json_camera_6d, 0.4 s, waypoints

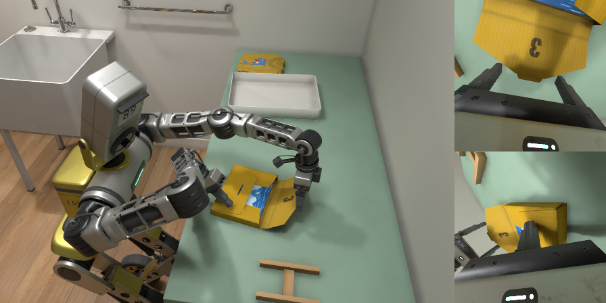R 4 167 1226, 68 69 26, -64 38 67, 0. L 242 136 1190, 7 77 64, 36 -62 70, 110. Base. Camera 1777, -1 -75 -66
{"right": {"position": [0.004, 0.167, 1.226], "rotation": [-0.362, 0.620, -0.697, -0.640, 0.379, 0.669], "gripper": 0.000}, "left": {"position": [0.242, 0.136, 1.190], "rotation": [-0.932, -0.181, 0.315, 0.357, -0.617, 0.701], "gripper": 0.110}, "base": [0.000, 0.000, 0.000]}

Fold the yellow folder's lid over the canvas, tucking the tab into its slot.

{"right": {"position": [0.003, 0.173, 1.232], "rotation": [-0.360, 0.615, -0.702, -0.658, 0.365, 0.658], "gripper": 0.000}, "left": {"position": [0.217, 0.111, 1.182], "rotation": [-0.934, -0.225, 0.277, 0.357, -0.617, 0.702], "gripper": 0.110}, "base": [0.000, 0.000, 0.000]}
